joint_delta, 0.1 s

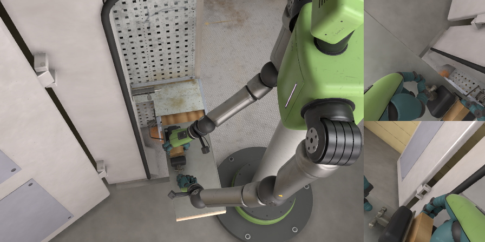R joints 3 -3 -22 51 -44 -14 51, 446 -50 509, 14 5 -99, 98 17 14, 54, tips 15 10 125, 23 79 125, 6 80 125, -10 43 56, -22 41 51. L joints 9 4 -18 38 72 -40 53, 410 42 519, 13 -97 -22, -21 -24 95, 0, tips 33 -78 95, 29 -110 121, 5 -40 64, -10 -37 59, -22 -38 55. Camera 388 602 2095, 2 -45 -89, -100 -2 -1

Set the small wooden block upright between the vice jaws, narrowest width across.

R512483526455415526562485t503541490i498478496m500482495r500500500l500500500 Lt500499500i500500500m500500500r500500500l500500500
